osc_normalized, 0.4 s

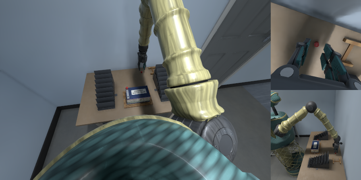R 745 -480 822, 0 1 -100, -35 -93 -1, 40. Base. Head -30 54. Camera 114 -38 1477, 51 -29 -81, -50 -87 0

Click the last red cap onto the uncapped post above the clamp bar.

[0.005, -0.009, -0.114, 0.000, 0.000, 0.000, 0.28, 0.000, 0.000, 0.000, 0.000, 0.000]
